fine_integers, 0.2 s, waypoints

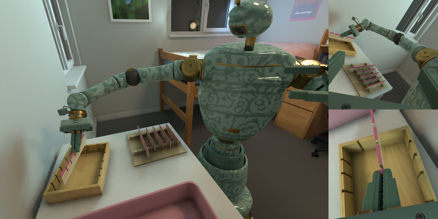R 529 -634 118, 65 30 -70, 41 -91 0, 3. L 432 51 409, -19 -98 -7, -95 16 28, 110. Base. Camera 892 -161 520, -86 -25 -44, -27 96 -1
52881,-63402,11770,-26874,-5790,-11340,299,43208,5054,40888,12673,-11447,8275,11000,0,0,0

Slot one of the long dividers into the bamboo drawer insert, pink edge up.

53015,-63633,10911,-26726,-6413,-11144,0,43142,5106,40914,12656,-11450,8277,11000,-10,-7,-4
